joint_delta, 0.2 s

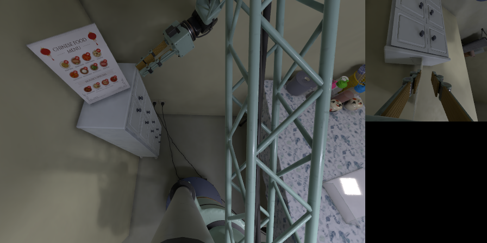R joints -69 56 91 56 89 40, 21 758 414, -93 -14 -33, 8 -98 17, 38. Torso joints 282. Camera 2 261 936, 14 33 -93, 92 -40 0

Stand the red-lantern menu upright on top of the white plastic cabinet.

done
